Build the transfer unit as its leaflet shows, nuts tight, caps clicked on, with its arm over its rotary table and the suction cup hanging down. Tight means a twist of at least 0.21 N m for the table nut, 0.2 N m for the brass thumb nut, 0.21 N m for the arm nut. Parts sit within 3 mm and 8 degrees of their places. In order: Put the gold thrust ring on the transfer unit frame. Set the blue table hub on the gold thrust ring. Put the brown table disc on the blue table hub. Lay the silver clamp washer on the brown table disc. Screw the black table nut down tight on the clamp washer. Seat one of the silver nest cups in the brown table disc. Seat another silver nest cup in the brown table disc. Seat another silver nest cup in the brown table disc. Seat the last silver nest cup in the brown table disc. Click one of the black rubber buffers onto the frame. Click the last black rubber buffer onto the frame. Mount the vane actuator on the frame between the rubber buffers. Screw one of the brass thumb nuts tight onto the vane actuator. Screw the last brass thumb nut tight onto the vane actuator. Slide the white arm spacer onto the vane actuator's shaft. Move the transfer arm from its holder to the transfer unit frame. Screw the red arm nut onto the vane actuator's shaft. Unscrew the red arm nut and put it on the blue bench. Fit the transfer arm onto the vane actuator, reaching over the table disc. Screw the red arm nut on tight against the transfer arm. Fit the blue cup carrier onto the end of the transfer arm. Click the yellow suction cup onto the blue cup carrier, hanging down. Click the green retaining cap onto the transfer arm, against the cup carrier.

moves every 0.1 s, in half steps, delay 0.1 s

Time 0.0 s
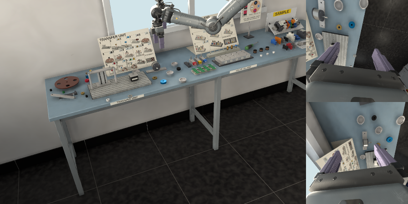C533 R501679785500600500535500406094e527582847 L494683703500600500535500406094e579650687

hold
R494516479501496502500 L499504485495498507500
R485542443503490505460 L496512460487496520500
R482560419500484509460 L497516439482494527500
R481562418498482510468 L498516434481492529500
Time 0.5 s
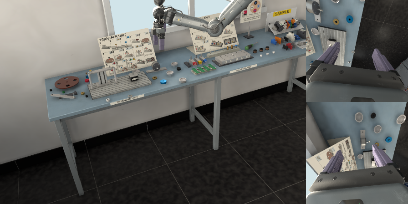C533 R498687774496600501542502409070e520585836 L494685696488599491538497408094e584655680

R481564427493482513500 L500514437485494532500
R486568431484482517500e485536465 L502512441487496531500e530522467
R492570439479482520500e496538487 L507508443491498531500e556528447
R494564447478482522500 L510500439494500532500
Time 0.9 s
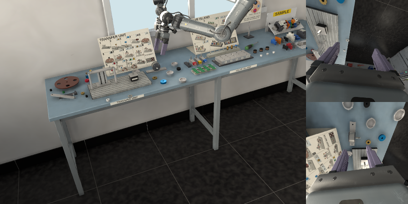C533 R494702759486598490554499416052e516592827 L494687683465592482542498409094e594660667

R507560452478482524500 L522500436498502532500
R510550457481486529500 L520492441500502536500
R515540468485492532500 L522490446502502535500
R525530474486496534500e518552518 L527486446501502533500
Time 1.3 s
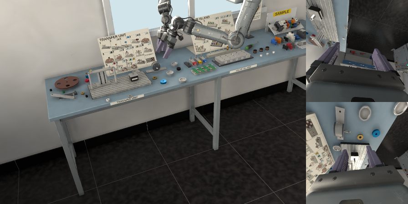C533 R497713749468591475562500422052e517603828 L498686670443580482540508409094e613668663

R531518478488500535500e519554515 L530484447499502534500
R535510480493506535500e514552502 L530482449500500536500
R535502480501514533500e511556486 L534478452500500536500
R538498483509520527500e505558466 L538476454499500534500
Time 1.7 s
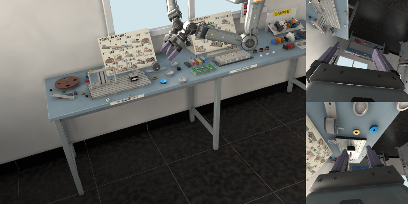C533 R504716745445579473557512419052e520615828 L505681659424563483536518408094e633673671

R542496486515520521500e510564462 L541476457499500534500
R543490492521522519500 L543472461500498536500
R543490501524520513500 L547472468500498536500
R537494511526518503500 L548470471499498534500
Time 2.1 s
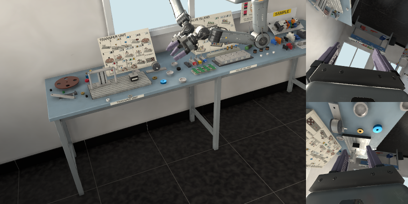C533 R513714743433574494542531414052e527633823 L515675650411541482531526409094e651673674

R523500520526516494500 L549468473499496534500
R509510527526512485500 L551468472499496534500
R497518530524510477500e597574519 L554466473499496534500
R488526530520506472500e598566509 L555464472499494534500
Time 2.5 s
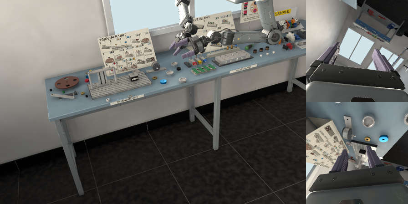C533 R516716748442580515538543418052e548653828 L526668644404517479525533409094e667669675

R479532535514504471500e598560496 L556464474499494534500
R473538536511502468500e596554481 L556462474497494535500
R474538533507500470500 L557464476497494535500
R478530527502498477500 L560466477499494534500
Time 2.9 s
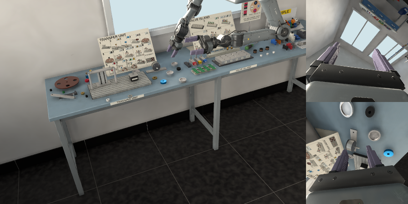C533 R512724756463590524547540421052e569665824 L539660639403492475520538410094e679663679

R482520518500498487500 L552470479500494531500
R491510509501500493500 L539476485499496525500
R495504503 L526484489499496516500
R498502501499500498500 L514490493498498510500
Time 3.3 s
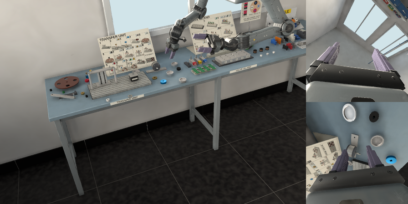C533 R509728758470592524550536421052e574668821 L549654635407474472516540410094e684660683

R498500501 L505496497
L502500499
hold
hold
L500500500
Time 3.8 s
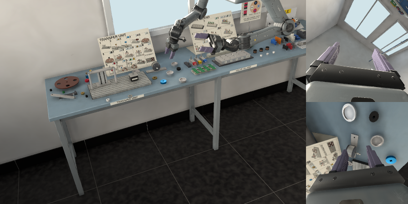C533 R509728759471593523550536421052e574668820 L549654635408472472515540410094e684660683

B502501505
B506503518
B512506536
B518508551
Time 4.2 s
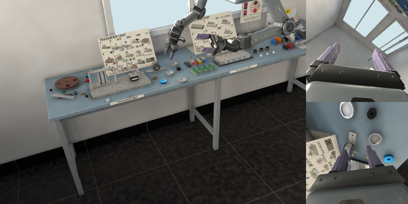C533 R507728750470593522555536424052e568668815 L554654629410472467520540411094e685660684

B521510558
B521510559
B518509552
B513506539
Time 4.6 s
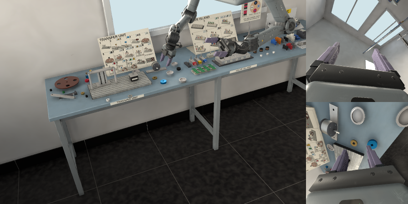C533 R500727722466593516567536435052e550668797 L567654611417472452535540415094e688660688

B507503520
hold
hold
hold
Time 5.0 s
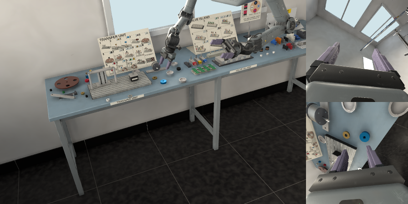C533 R499728716466593515569536437052e546668793 L570654608418472449538540417094e688660689

hold
R499498503499500498500
R496490518499498485500
R492486538497496472500
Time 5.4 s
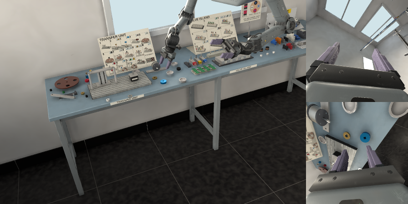C533 R499726718470594514571532438052e551669792 L570654608418472449538540417094e688660689

R481502547494496470500
R468522547488494472500
R458544541486492476500
R455562536488492479500
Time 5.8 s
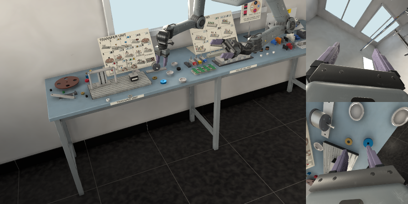C533 R493731728491599506579511439052e567674779 L570654608418472449538540417094e688660689

R451572527490494485500
R450574521493494490500
R460564513
R471548510499498498500
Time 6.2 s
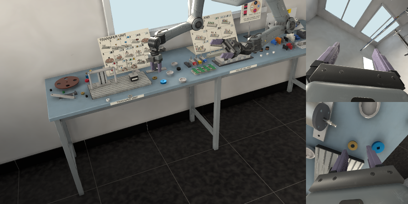C533 R483747733500600500582500443052e558673775 L570654608418472449538540417094e688660689

R485528505500498500500
R492514502
R496506500
hold
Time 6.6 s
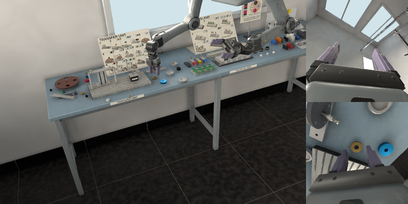C533 R480751733500600500582500443052e555672775 L570654608418472449538540417094e688660689

hold
hold
R501516502
R501532502
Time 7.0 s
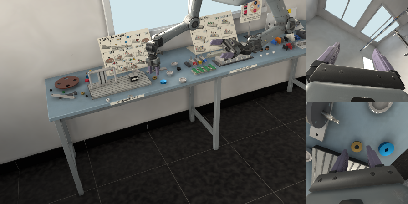C533 R480752734500600500582500443052e554672775 L570654608418472449538540417094e688660689

R501534502
R500530500
R500520500
R500510500
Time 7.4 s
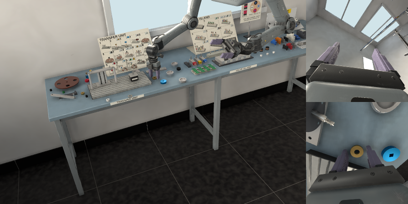C533 R480759734500600500582500443052e552672776 L570654608418472449538540417094e688660689

R500504500
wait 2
R500500500500500500460
R502502499500500500460
R502500499500500500460
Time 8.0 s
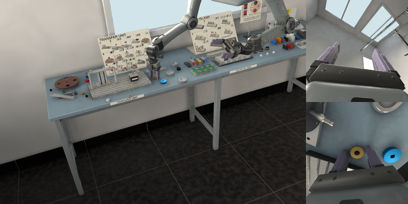C533 R480759734500600500582500443052e551671776 L570654608418472449538540417094e688660689

R500500500
R500500500500500500460
R500500500500500500465
hold
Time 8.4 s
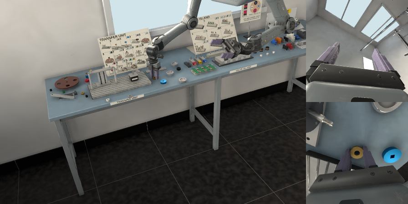C533 R480759734500600500582500443034e552671776 L570654608418472449538540417094e688660689

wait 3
R493476499
R480452496
R461438493504498500500
R445434492505496502500
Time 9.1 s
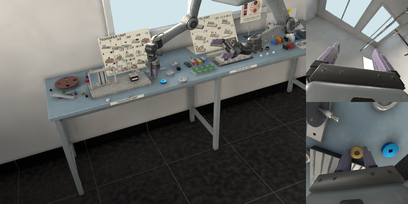C533 R476751733500600501583501444034e550671774 L571654608418472449538540417094e688660689

R435432490504496500500
R433434491502496499500
R429436488502496499500
R426438490500496500500
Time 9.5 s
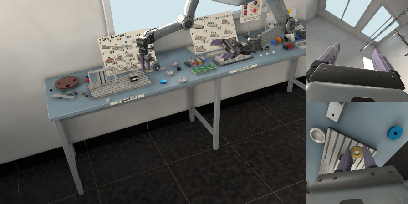C533 R462736731500600503584502446034e540667768 L571654608418472449538540417094e688660689

R423444489498494501500
R424454486497494499500
R434480479497496499500
R446506478496496500500
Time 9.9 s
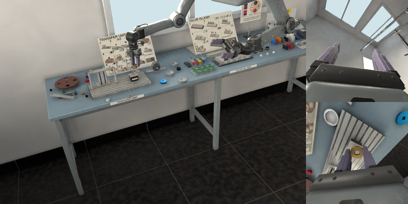C533 R445727727500600501586501450034e525659762 L570654608418472449538540417094e688660689

R471518487
R490514498
R500510500
hold
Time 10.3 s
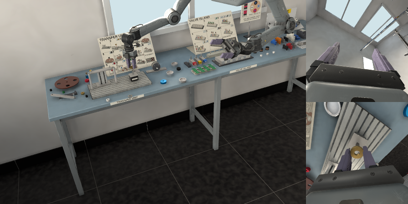C533 R442730726500600500587500451034e520655761 L571654608418472449538540417094e688660689

hold
hold
hold
R502504499
R502508499
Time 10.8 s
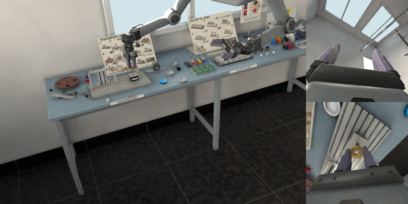C533 R442731726500600500587500451034e520655761 L570654608418472449538540417094e688660689

R503512501
R503512501
R503510501
R500510500
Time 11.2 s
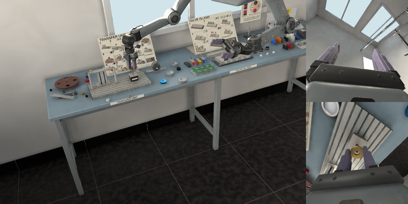C533 R442733726500600500587500451034e520655762 L570654608418472449538540417094e688660689

R500510500
R500510500
R500512500
R497510499
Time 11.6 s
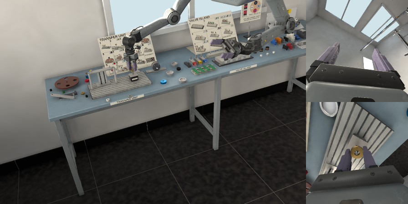C533 R442736726500600500587500451034e519654761 L570654608418472449538540417094e688660689

R500510500
R500512500
R500512500
R500510500
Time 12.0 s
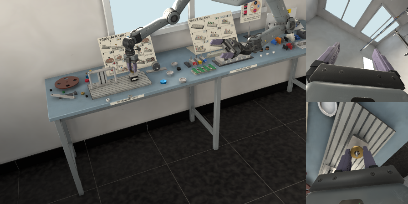C533 R442738726500600500587500451034e518654761 L570654608418472449538540417094e688660689

R500510500
R500512500
R499510498
R499510498
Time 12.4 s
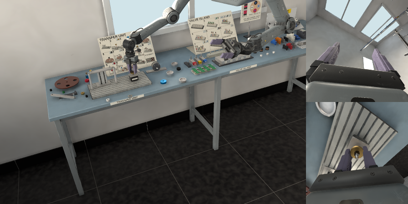C533 R442741726500600500587500451034e517653761 L570654608418472449538540417094e688660689

R500510500
R500512500
R500510500
R500506500
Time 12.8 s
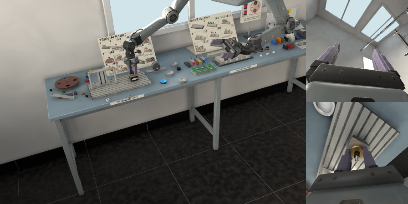C533 R442743726500600500587500451034e516652760 L570654608418472449538540417094e688660689

hold
hold
R500500500500500500511
hold
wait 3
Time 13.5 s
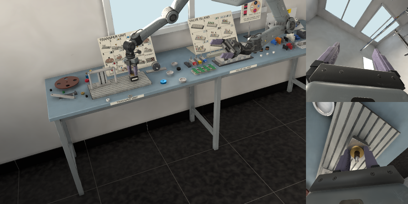C533 R442743726500600500587500451045e516651760 L570654608418472449538540417094e688660689

hold
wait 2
R499474498500498500500
R502448499501494502514
R504436500505484506500
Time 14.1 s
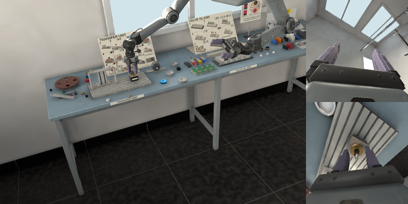C533 R442737725499600500588501453045e519654761 L570654608418472449538540417094e688660689

R512438496506476508500
R528450488503470505500
R543466488498466501500
R555490488496466497500
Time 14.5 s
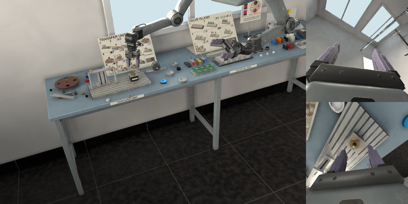C533 R448726724494600501596506472059e527660764 L570654608418472449538540417094e688660689

R559510488494466496500
R561532488493466495500
R564546488494466496500
R565554488495466498500
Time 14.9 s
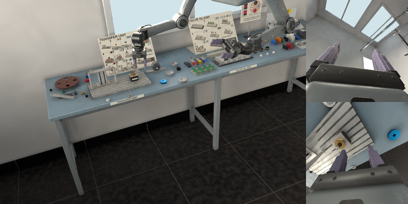C533 R461732721497600496600503498059e536666765 L570654608418472449538540417094e688660689

R570560488496466500500
R576560487500466500500
R584554485502466499500
R589544485504466500500
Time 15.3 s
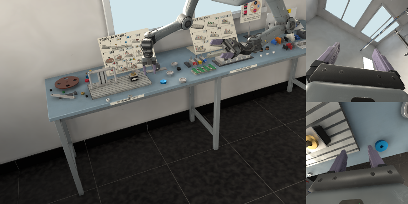C533 R478744718499600495597503524059e543669772 L570654608418472449538540417094e688660689

R589534487506468499500
R575522489506476499500
R555512490504482500500
R533506495504488498500
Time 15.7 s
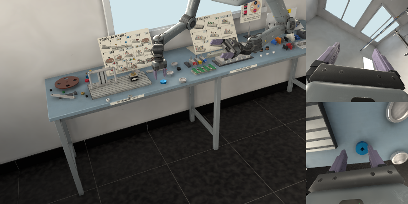C533 R494750716499600499591501543059e550671777 L570654608418472449538540417094e688660689

R517504498
R506502499502498499500
hold
hold
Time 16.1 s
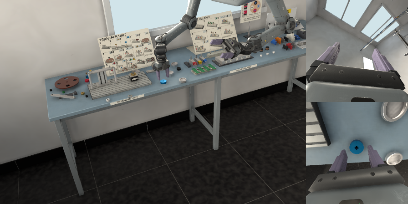C533 R496750715500600500589500545059e550671776 L570654608418472449538540417094e688660689

R497514499
R498530501500498500500
R498536501
R498532501498498501500
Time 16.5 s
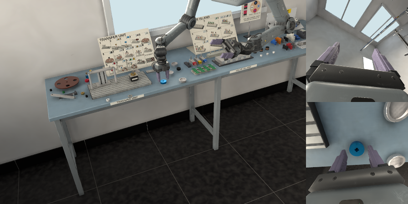C533 R496756715500600501589500546059e547670777 L570654608418472449538540417094e688660689

R500522500
R501512502500500500500
hold
hold
